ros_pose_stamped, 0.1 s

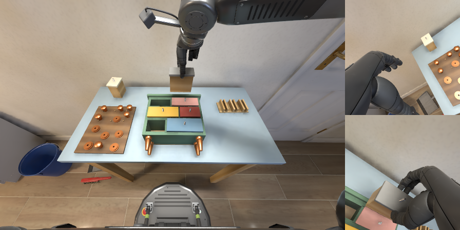R 519 -32 231, 0 0 -100, 100 -1 0, 41, tips 15 18 124, 24 74 125, 7 74 125, -10 42 56, -22 42 51. L 329 420 367, 0 0 -100, -100 0 0, 96, tips 15 12 123, 21 -106 124, 4 -106 125, -13 -107 122, -28 -104 102. Base. Head 0 46. Camera 132 2 469, 60 0 -80, 0 -100 0
right_pose: {position: {x: 0.5189, y: -0.0324, z: 0.2315}, orientation: {x: -0.711, y: -0.704, z: -0.002, w: 0.001}}
right_gripper: {position: 0.0407}
right_thumb: {thumb_x: 0.0153, thumb_y: 0.0183, thumb_z: 0.1243}
right_index: {index_x: 0.0236, index_y: 0.0739, index_z: 0.1250}
right_middle: {middle_x: 0.0066, middle_y: 0.0739, middle_z: 0.1247}
right_ring: {ring_x: -0.0104, ring_y: 0.0424, ring_z: 0.0558}
right_little: {little_x: -0.0221, little_y: 0.0421, little_z: 0.0509}
left_pose: {position: {x: 0.3286, y: 0.4197, z: 0.3670}, orientation: {x: 0.707, y: -0.707, z: 0.000, w: 0.001}}
left_gripper: {position: 0.0960}
left_thumb: {thumb_x: 0.0151, thumb_y: 0.0120, thumb_z: 0.1231}
left_index: {index_x: 0.0211, index_y: -0.1056, index_z: 0.1242}
left_middle: {middle_x: 0.0040, middle_y: -0.1062, middle_z: 0.1253}
left_ring: {ring_x: -0.0126, ring_y: -0.1069, ring_z: 0.1215}
left_little: {little_x: -0.0281, little_y: -0.1044, little_z: 0.1022}
base: {forward: 0.0000, left: 0.0000, turn_left: 0.000}
head: {pan: 0.001, tilt: 0.800}

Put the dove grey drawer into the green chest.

right_pose: {position: {x: 0.5009, y: 0.0173, z: 0.2310}, orientation: {x: -0.710, y: -0.704, z: -0.002, w: 0.002}}
right_gripper: {position: 0.0259}
right_thumb: {thumb_x: 0.0167, thumb_y: 0.0395, thumb_z: 0.1192}
right_index: {index_x: 0.0225, index_y: 0.0633, index_z: 0.1231}
right_middle: {middle_x: 0.0063, middle_y: 0.0638, middle_z: 0.1218}
right_ring: {ring_x: -0.0106, ring_y: 0.0426, ring_z: 0.0557}
right_little: {little_x: -0.0215, little_y: 0.0417, little_z: 0.0511}
left_pose: {position: {x: 0.3285, y: 0.4195, z: 0.3670}, orientation: {x: 0.707, y: -0.707, z: 0.000, w: 0.002}}
base: {forward: 0.0000, left: 0.0001, turn_left: 0.000}
